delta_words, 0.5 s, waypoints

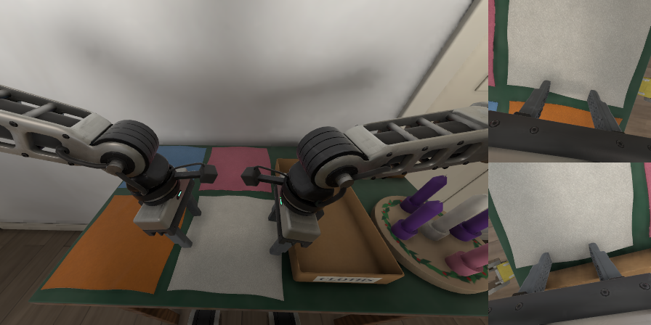R 65 335 160, -19 98 1, 7 0 100, 60. L -115 334 173, 19 98 -1, -7 0 -100, 60. Base. Head 0 41. Camera 1107, 0 66 75, 100 0 0

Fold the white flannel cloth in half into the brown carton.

R left 1 down 18 away 1 tipaway 0 L down 19 cw 1 E499500
